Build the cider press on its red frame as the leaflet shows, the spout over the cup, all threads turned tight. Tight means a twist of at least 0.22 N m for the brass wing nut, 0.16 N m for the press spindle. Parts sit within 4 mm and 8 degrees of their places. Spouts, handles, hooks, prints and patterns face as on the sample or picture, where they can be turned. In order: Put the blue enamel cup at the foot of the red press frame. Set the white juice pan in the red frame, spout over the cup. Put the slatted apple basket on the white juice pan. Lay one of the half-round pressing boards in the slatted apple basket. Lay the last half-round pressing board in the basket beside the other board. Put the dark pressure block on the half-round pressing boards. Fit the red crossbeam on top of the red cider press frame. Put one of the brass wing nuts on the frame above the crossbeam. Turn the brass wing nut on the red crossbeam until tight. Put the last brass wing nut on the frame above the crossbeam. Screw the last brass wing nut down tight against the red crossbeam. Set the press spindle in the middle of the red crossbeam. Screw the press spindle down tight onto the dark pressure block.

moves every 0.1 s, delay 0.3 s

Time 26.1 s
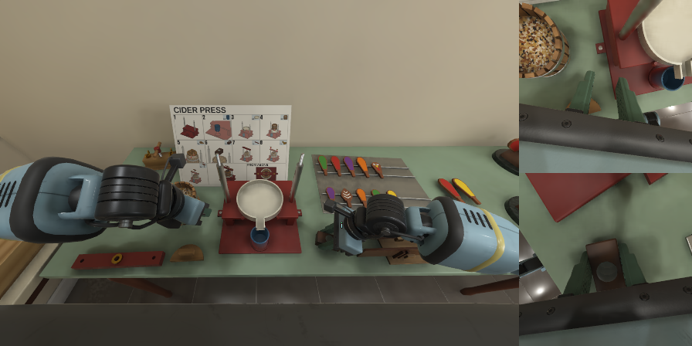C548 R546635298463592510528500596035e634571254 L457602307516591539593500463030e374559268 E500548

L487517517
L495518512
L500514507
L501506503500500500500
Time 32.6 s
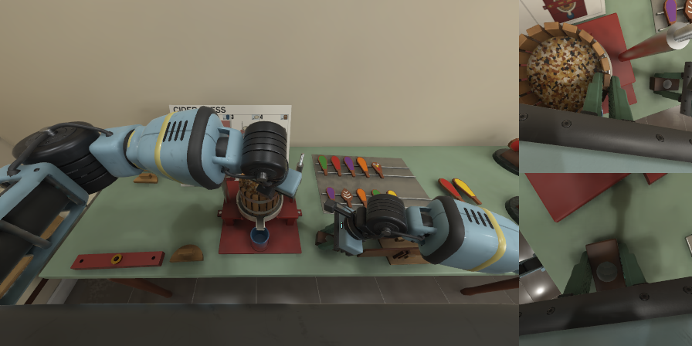C548 R546635297463592510528500596035e634570254 L512596317519592534587500451010e425550298 E500548

hold
hold
L500501500500500500514
hold
hold
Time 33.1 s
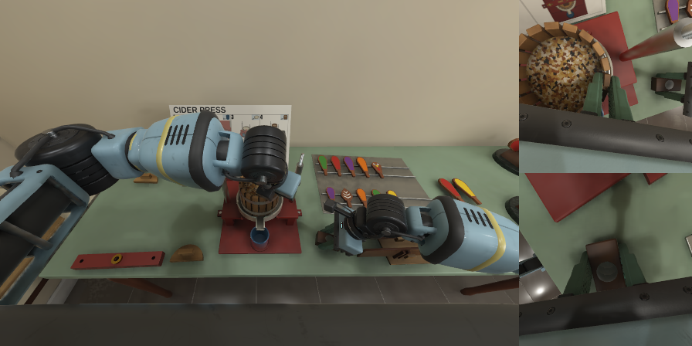C548 R546635297463592510528500596035e634570254 L512597317519592535587500451010e425550298 E500548

hold
L500499500
L500490500
L499479499
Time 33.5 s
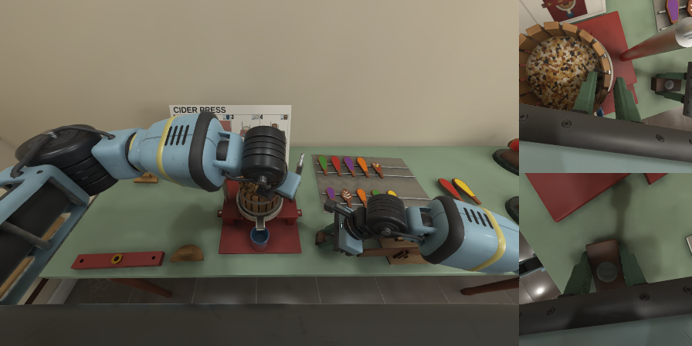C548 R546635297463592510528500596035e634570254 L512597317519592535587500451024e425550298 E500548

L495474497
L489474495499498500534
L479481492496496501500
L470489488495494501500e476491495
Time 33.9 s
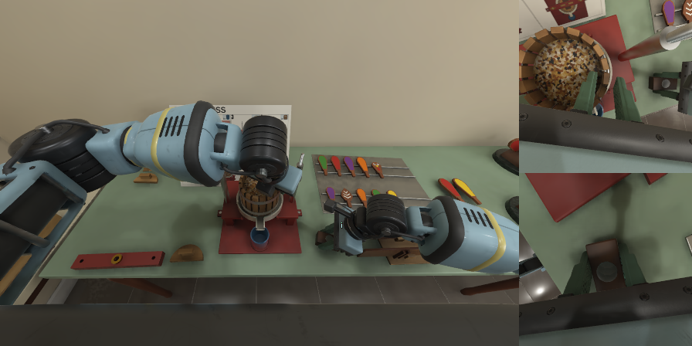C548 R546635297463592510528500596035e634570254 L511590316519592535587500451024e424547298 E500548

L461496484494492500500
L455500480492491500500
L452506479491490501500
L453511480492489502500
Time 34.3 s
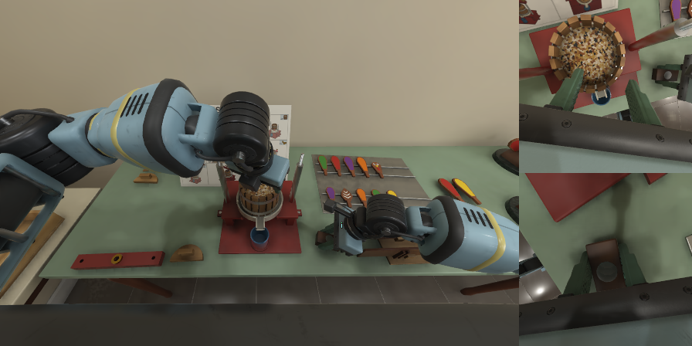C548 R546635298463592510528500596035e633570254 L499584311516594530591498459058e414543296 E500548

L454518481492489502500
L457524481491490502500
L459530482491490502500
L462533484492489503500e471513478
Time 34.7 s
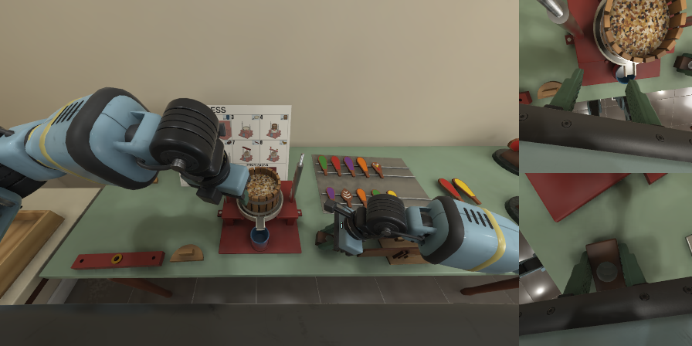C548 R546635298463592510528500596035e634570254 L479589302511597521596495474058e397547289 E500548

L464535485493489503500e472512477
L466535485493490503500
L466536484493491503500
L468536486494491503500
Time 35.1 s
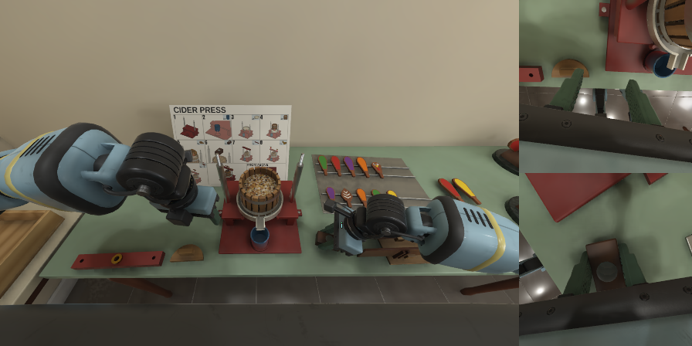C548 R546635298463592510528500596035e634570254 L462603295505599510599496490058e384553279 E500548

L476536489496493502500
L484534493497495501500
L492527497
L497519500500499501500
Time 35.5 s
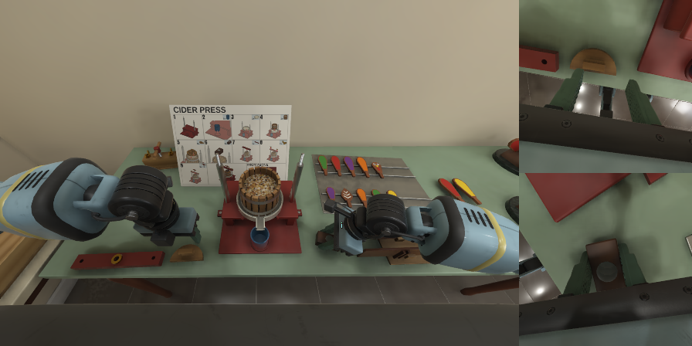C548 R546635297463592510528500596035e634570254 L449618289501600502600499503058e375559269 E500548

L500509501
L501503500500500500500
hold
hold
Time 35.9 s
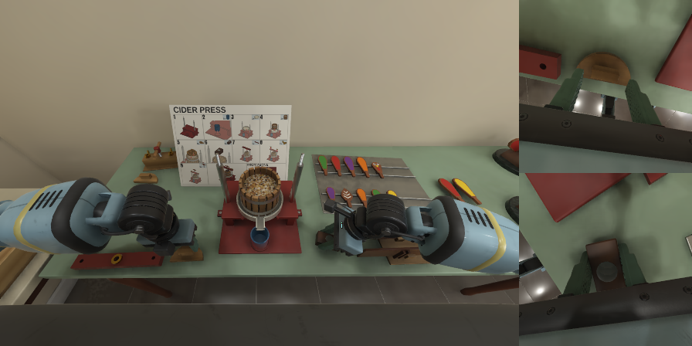C548 R546635297463592510528500596035e634570254 L447627288499600501600500505058e374563266 E500548

L499508499
L499516499e501503499
L499518498
L500514499
L500509499
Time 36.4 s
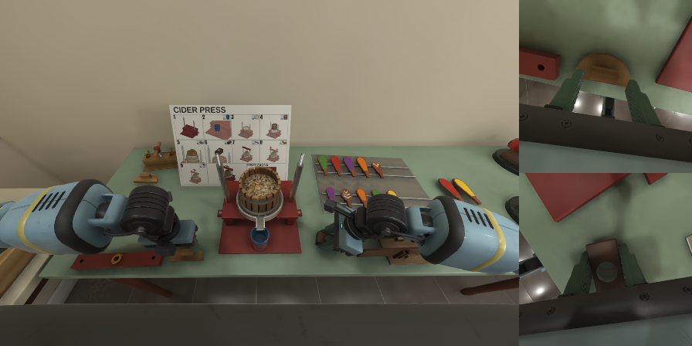C548 R546635297463592510528500596035e634570254 L447629288500600500600500505058e374564266 E500548

hold
hold
L500499500499499500460
L500499500499499500460
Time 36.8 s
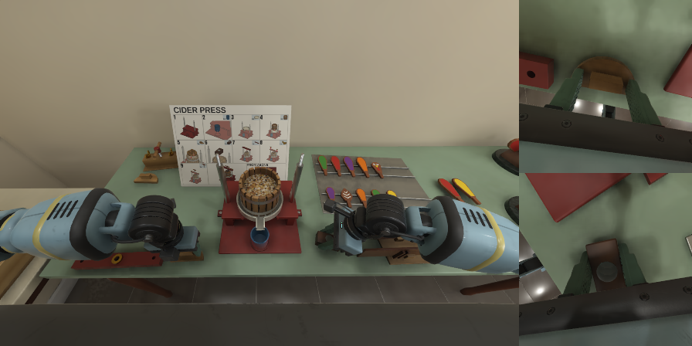C548 R546635298463592510528500596035e634570254 L447635287500600500600500505058e375566266 E500548

L500500500500500500460
L500500500500500500460
L500500500500500500500
hold
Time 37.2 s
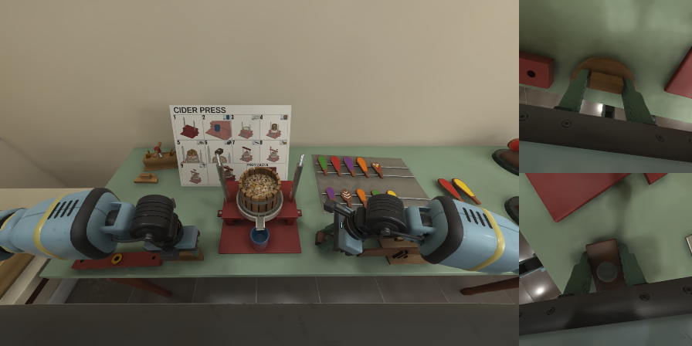C548 R546635298463592510528500596035e634570254 L447634287500600500600500506039e375566266 E500548

hold
L500490500500501500500
L501479500500502500500
L505470501500507500500
L510467500500514500500
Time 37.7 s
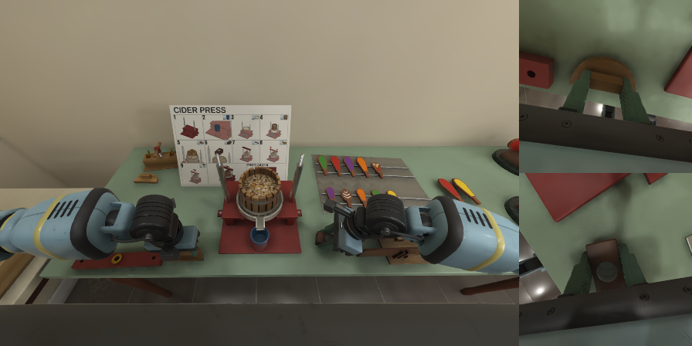C548 R546635298463592510528500596035e634570254 L447633287500600500600500505039e374565266 E500548

L515469501500522500500
L519474501500528500500
L522475502500533500500e518486522
L524475502500535500500e522483524
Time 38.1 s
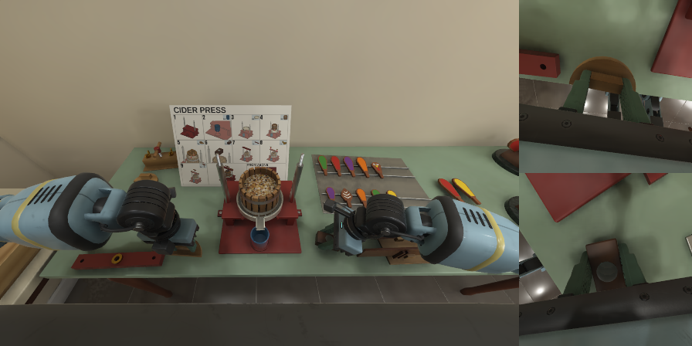C548 R546635298463592510528500596035e634570254 L451620288500600500599500485039e376560270 E500548

L525474503500536501500e522485523
L525474502500537500500e523487521
L525474502500537500500
L525475502500537500500
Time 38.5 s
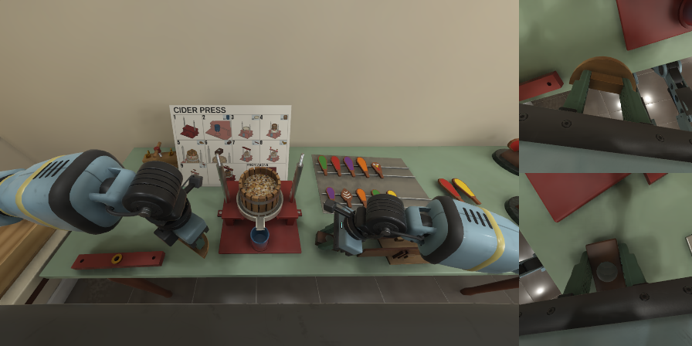C548 R546635298463593510528500596035e634570254 L461609289500600500579500439039e385554280 E500548

L524474502500536500500
L525474502499537500500
L525474502499537500500
L525475503500537500500
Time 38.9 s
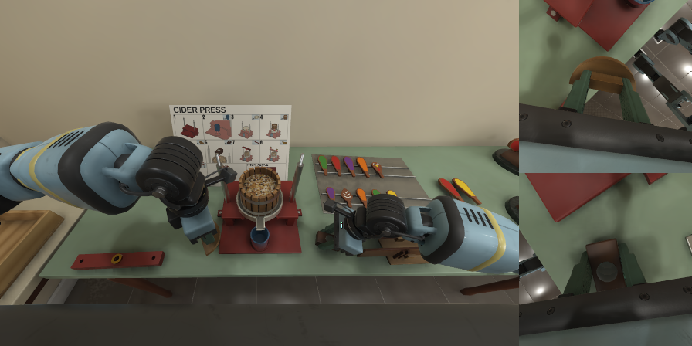C548 R546635298463592510528500596035e634570254 L472597290500600501535500406039e395548288 E500548

L524477505500536500500e525485511
L523479507500537500500e524485509
L521482511500537500500
L520485515500537500500
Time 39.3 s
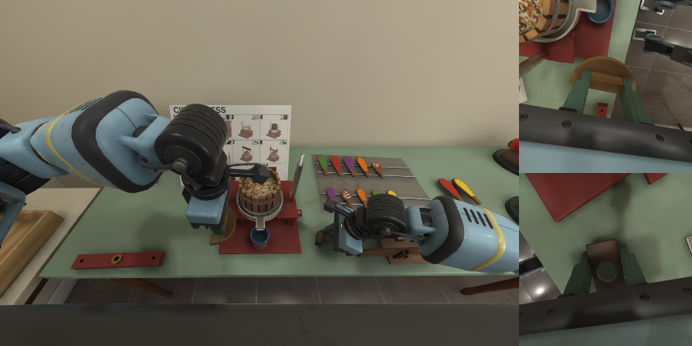C548 R546635298463592510528500596035e634570254 L482587291500600500481500402039e407542293 E500548

L518489520500537500500e518485504
L517492524500537500500e516484503
L516495529500537500500e515492503
L515499531500537500500
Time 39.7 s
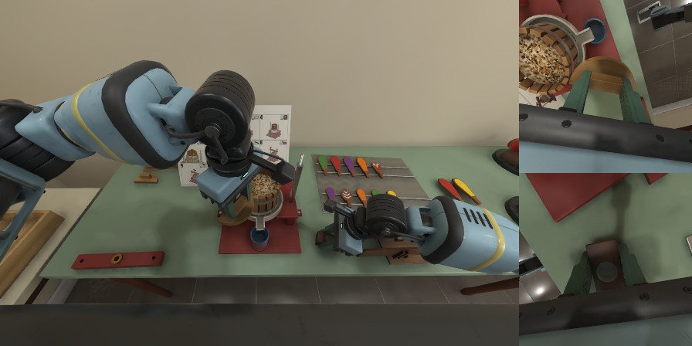C548 R546635298463592510528500596035e634570254 L491580298500600500432500427039e416538296 E500548

L513500530501534500500
L511502526501530500500
L508507521500524500500
L506513515500517500500
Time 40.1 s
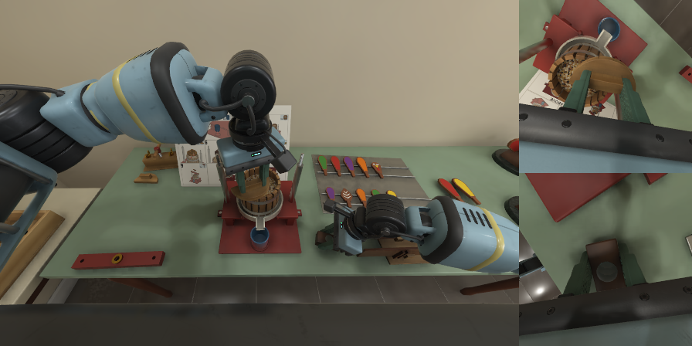C548 R546635298463592510528500596035e633570254 L497579310500600500404500471039e423536298 E500548

L504516509500510500500
L502516503
L500511501501501499500
hold
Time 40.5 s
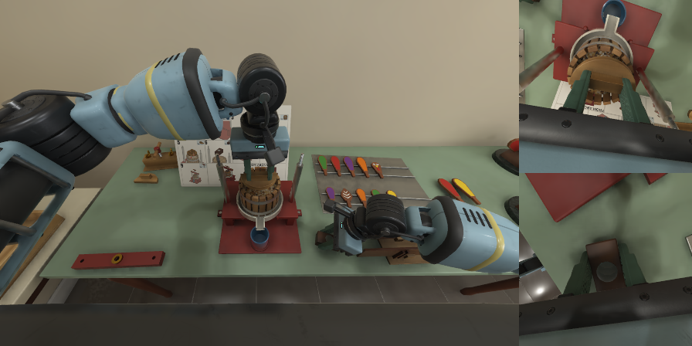C548 R546635298463592510528500596035e634570254 L500584317500600500400500498039e427539299 E500548

L500500500500500500500
hold
hold
L500508500
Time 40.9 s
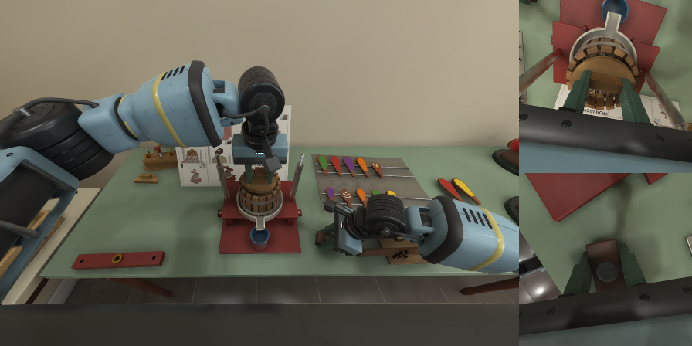C548 R546635298463592510528500596035e634570254 L500587318500600501400500499039e426541299 E500548

L499516500
L499518500
L500516501500499500500
L500513500
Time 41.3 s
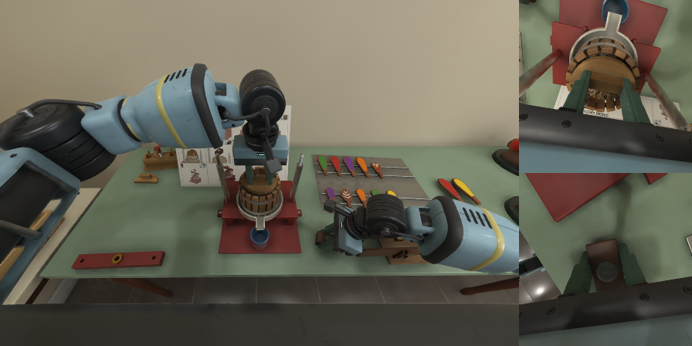C548 R546635298463592510528500596035e633570254 L500590318500600500400500499039e426543299 E500548

L500510500
hold
hold
R500500500 L500500500500500500500
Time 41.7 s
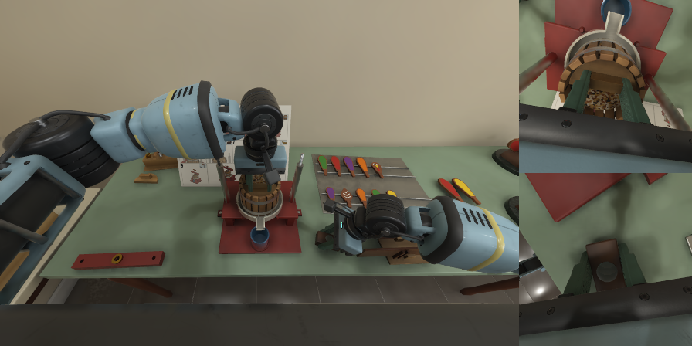C548 R546635298463592510528500596035e634570254 L500596318500600500400500498039e426546299 E500548

hold
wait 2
L500500500500500500510
L500500500500500500509
hold
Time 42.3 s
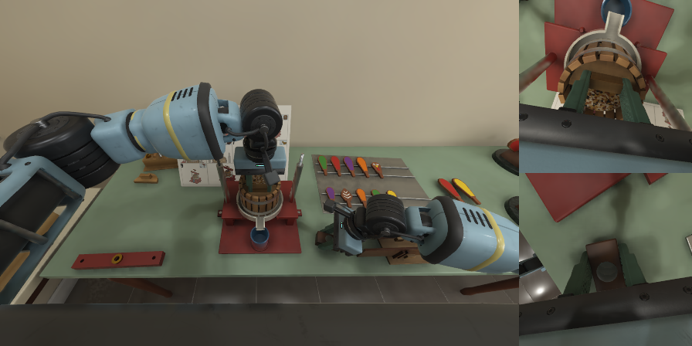C548 R546635298463592510528500596035e634570254 L500596318500600500400500498039e426546299 E500548

L500491500
L500480501500499500510
L497473506501496500500
L493472513501491500500
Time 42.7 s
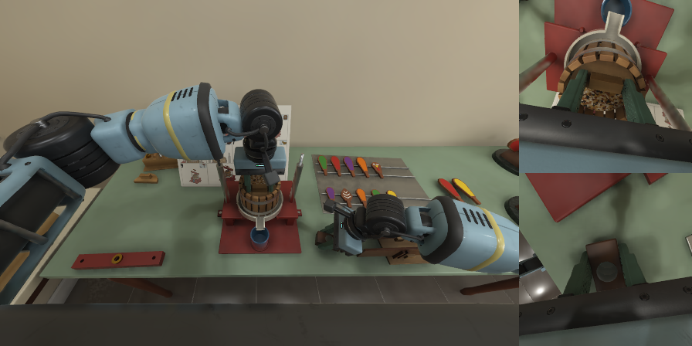C548 R546635298463592510528500596035e634570254 L500595318500600500400500498048e426545299 E500548

L487476525502484500500
L482483536503477500500
L478487544504472499500
L476488547505470498500
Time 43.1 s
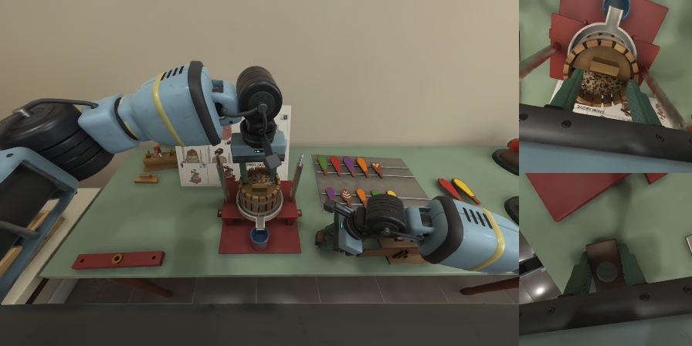C548 R546635298463592510528500596035e633570254 L498584322500600501401501488058e425539299 E500548

L473490547506468497500
L471493546506466497500
L466497541506465496500
L462501535506464495500
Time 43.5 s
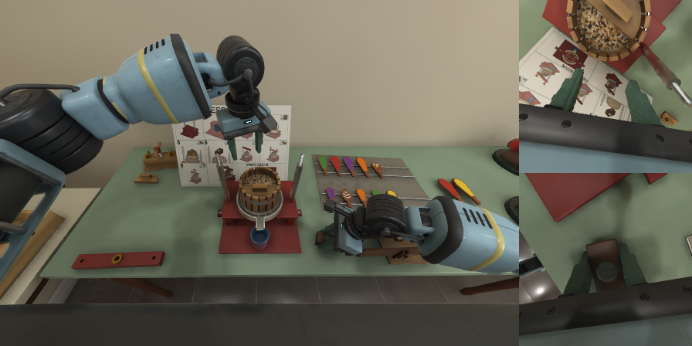C548 R546635298463592510528500596035e634570254 L488578340500600507414504449058e423536298 E500548

L457507527506464494500
L454512519505464494500
L452517510505465493500
L452520503506467492500
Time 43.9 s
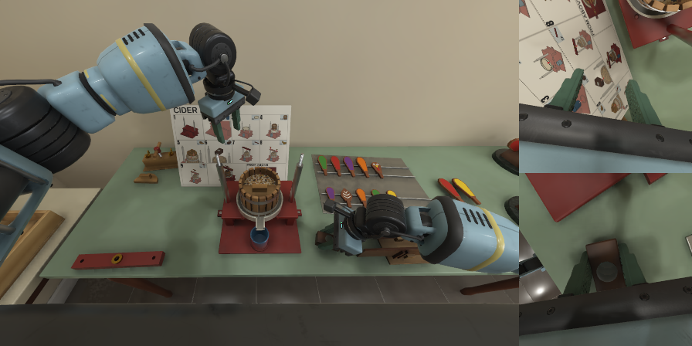C548 R546635298463592510528500596035e633570254 L473578357500599516453514413058e416537296 E500548

L451523498505468492500
L451523497505469492500
L451524496504469492500
L451524496504470491500
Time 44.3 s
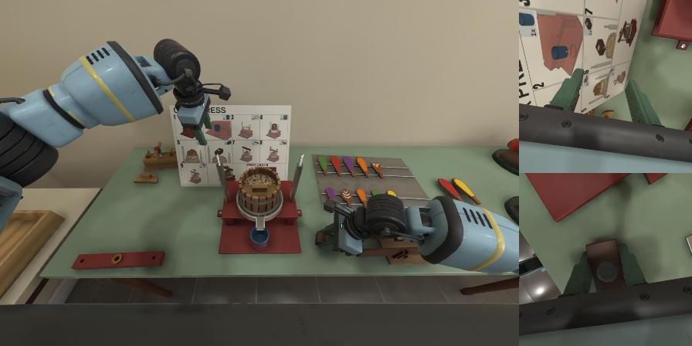C548 R546635298463592510528500596035e634570254 L452585360501597524503524403058e398543290 E500548

L451524496504470490500
L451524496505470490500e469511472
L451524496505470489500e472509472
L452524495504470489500
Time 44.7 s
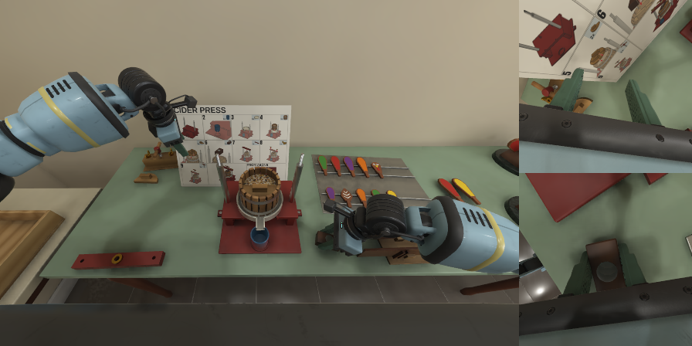C548 R546635298463592510528500596035e633570254 L430596359501595530549526417058e383550279 E500548

L451524495504470488500
L451524496504471488500
L452523497504472488500
L456523497504474488500
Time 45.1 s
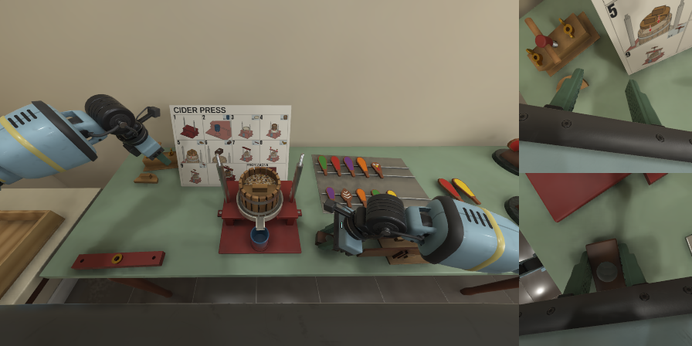C548 R546635298463592510528500596035e634570254 L410606356501593537584520449058e372554267 E500548

L465524501504479490500
L475526505503485493500
L486524508501492496500
L495519508500497498500
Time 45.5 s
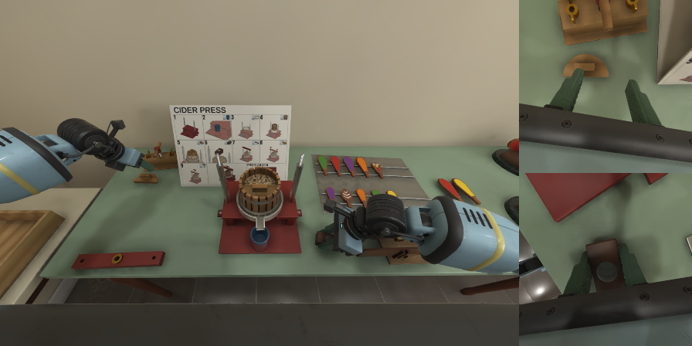C548 R546635298463592510528500596035e634570254 L389616355501590543599505487058e367558258 E500548

L499511505
L500504502
hold
hold
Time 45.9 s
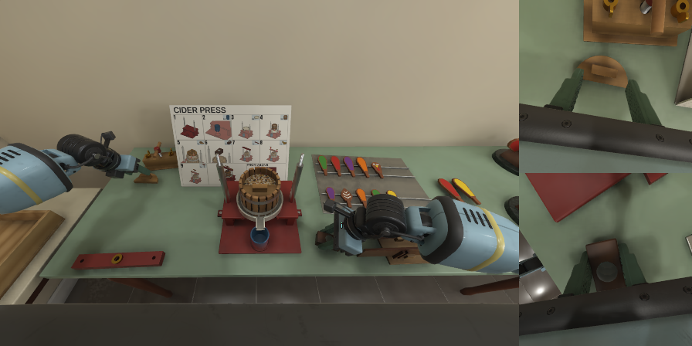C548 R546635298463592510528500596035e634570254 L384625358501590545600500498058e369562260 E500548

L500509503
L500517506501500500500
L500520507
L499515506
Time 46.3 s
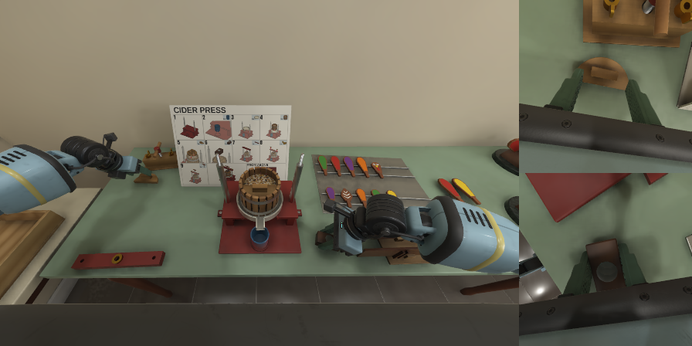C548 R546635298463592510528500596035e633570254 L384627359501589545600500498058e369562261 E500548

L500509503
hold
hold
L500499500500500500460
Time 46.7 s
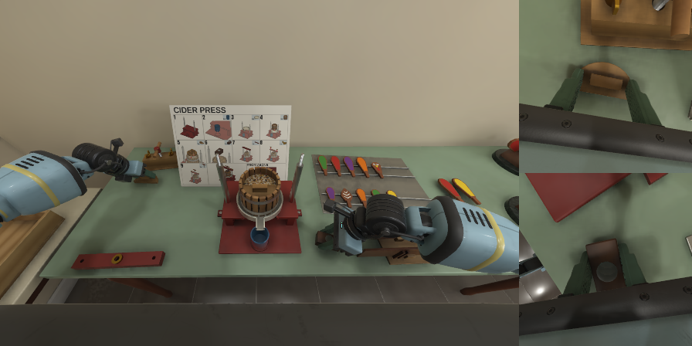C548 R546635298463592510528500596035e634570254 L384634361501589545600500498058e372565263 E500548

L500500500500500500460
L500500500500500500460
L500500500500500500460
hold
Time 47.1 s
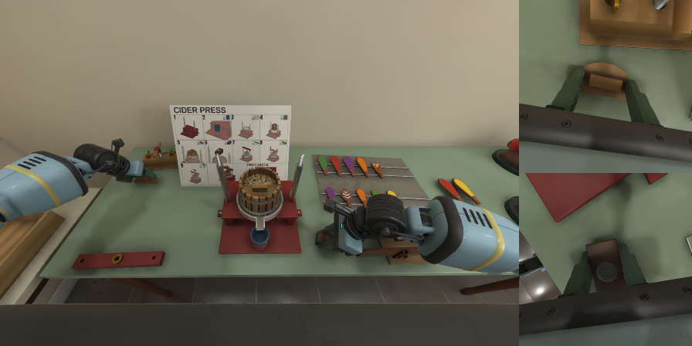C548 R546635298463592510528500596035e634570254 L384634361501589545600500498041e372565263 E500548

hold
L500489500e497492500
L502477500
L508466500
L518460500
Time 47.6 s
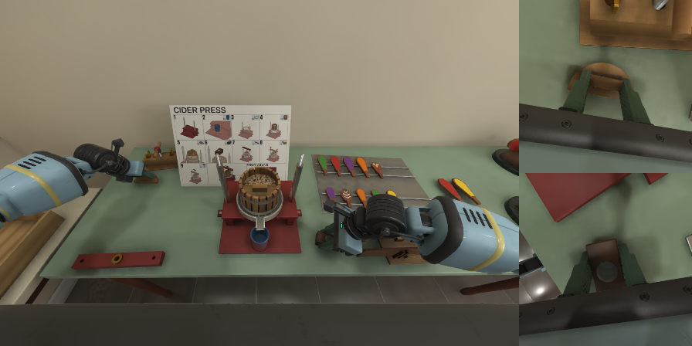C548 R546635298463592510528500596035e634570254 L384632361501589545600500498039e371564263 E500548

L528458500
L536460500
L540462500
L540462501500500501500
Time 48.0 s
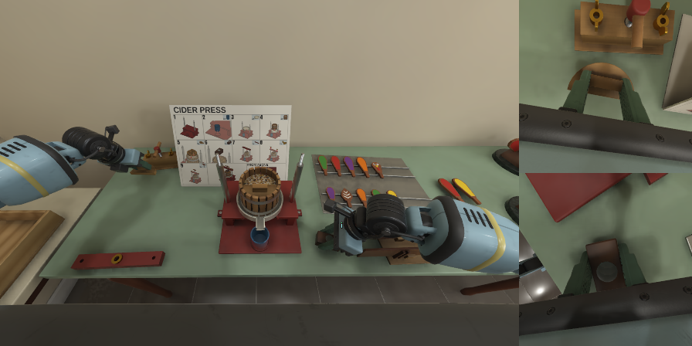C548 R546635298463592510528500596035e634570254 L391616361501589546600500498039e370558263 E500548

L540462501
L541462500500499500500
L541463500e515484519
L541464499
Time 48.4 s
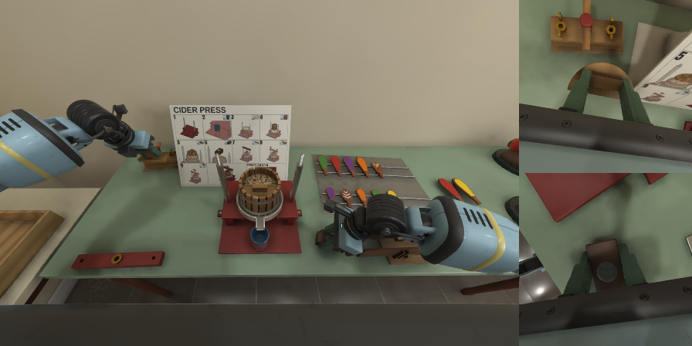C548 R546635298463592510528500596035e634570254 L408599361500589546600501498039e373554268 E500548

L543466497
L545470494499500500500
L547473491
L549477488500499500500
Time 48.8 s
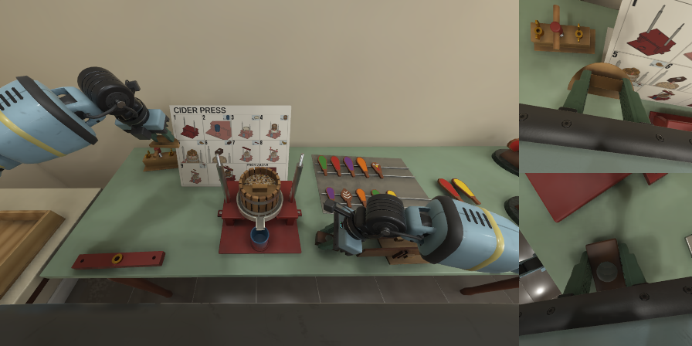C548 R546635298463592510528500596035e633570254 L426584361500589546600500499039e380548276 E500548

L550483484
L550488481
L549494479
L549498476e526494515
